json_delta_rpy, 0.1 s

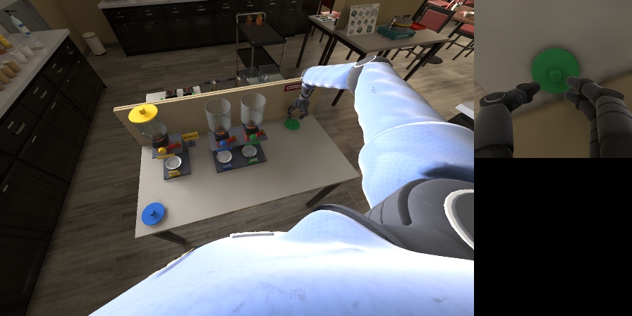R 922 -707 88, 9 -6 -99, 50 87 0, 48, tips 0 -36 177, 15 34 178, -15 34 178. Base. Head -15 56. Camera 128 -28 931, 54 -14 -83, -26 -97 0

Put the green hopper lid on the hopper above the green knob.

{"arm": {"position": {"x": -0.1, "y": 0.1, "z": -1.4}, "rotation": {"roll": 0.1, "pitch": -0.2, "yaw": 0.0}, "grip": 0.32}}
